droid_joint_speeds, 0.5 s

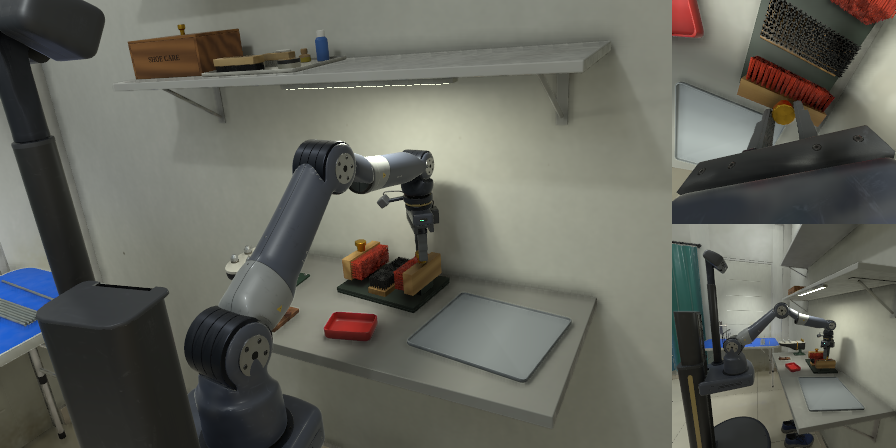R joints 16 58 42 0 80 -130, 653 -175 119, 0 0 -100, 91 40 0, 30. Torso joints 494. Base. Camera -600 -501 697, 86 37 -35, 36 -93 -11

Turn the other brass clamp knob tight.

[0.00, 0.00, -0.01, 0.00, 0.01, 2.09, 1.00, 0.000, 0.000, 0.000, 0.000]
